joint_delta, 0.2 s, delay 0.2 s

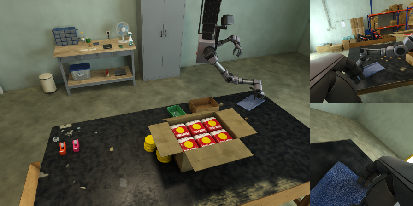R joints 41 3 49 35 -67 -55, 654 -203 20, -1 7 -100, 68 73 4, 44, tips 16 17 125, 23 76 125, 5 76 125, -13 77 122, -34 77 109. L joints 21 58 125 112 -80 0, 401 239 357, -28 -44 -85, -59 78 -21, 48, tips 15 -15 124, 23 -78 125, 5 -78 125, -14 -78 122, -35 -79 110. Torso joints 649. Base. Camera -169 -2320 1340, -14 80 -59, 98 18 0

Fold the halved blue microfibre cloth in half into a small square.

R496501498502504497485t500517497i499493499m500496499r501494500l501495500 L499502500501501500499t500500500i500500500r500500500l500500500 B500500500
